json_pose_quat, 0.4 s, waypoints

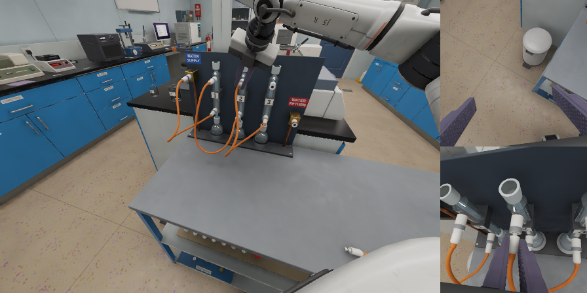R 655 -314 328, 58 -9 -81, -60 -73 -34, 15. L 416 301 363, 42 0 -91, 0 -100 0, 128. Base. Head -22 39. Camera 148 -31 500, 72 -29 -63, -37 -93 0
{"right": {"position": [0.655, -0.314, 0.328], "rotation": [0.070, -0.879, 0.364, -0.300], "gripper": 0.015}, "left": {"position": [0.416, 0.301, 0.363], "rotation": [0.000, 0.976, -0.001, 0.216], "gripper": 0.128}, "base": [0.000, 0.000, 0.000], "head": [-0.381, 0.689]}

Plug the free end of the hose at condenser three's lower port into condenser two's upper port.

{"right": {"position": [0.670, -0.328, 0.328], "rotation": [0.065, -0.876, 0.365, -0.308], "gripper": 0.000}, "left": {"position": [0.416, 0.300, 0.362], "rotation": [0.000, 0.977, -0.001, 0.215]}}
